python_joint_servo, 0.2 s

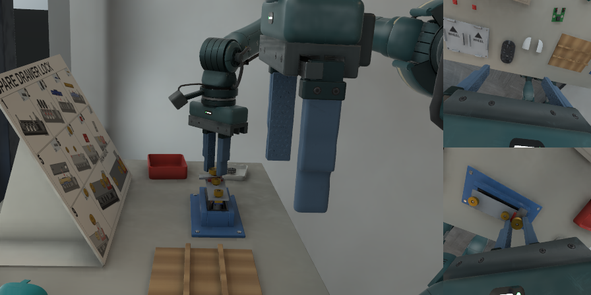R joints 102 49 -112 104 -85 76 -168, 456 -228 81, 0 0 -100, 66 -75 0, 23. L joints -30 128 35 99 121 -84 28, 438 342 253, 0 0 -100, 0 -100 0, 110. Torso joints 345. Base. Camera 521 709 360, -8 -97 -25, -100 7 5
right.servo_j([1.786, 0.848, -1.951, 1.813, -1.481, 1.327, -2.934])
right.gripper.move(0.023)
left.servo_j([-0.532, 2.229, 0.608, 1.722, 2.118, -1.464, 0.486])
left.gripper.move(0.110)
torso.move(0.345)
base.move(0.000, 0.000, 0.000)

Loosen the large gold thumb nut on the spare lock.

right.gripper.move(0.033)
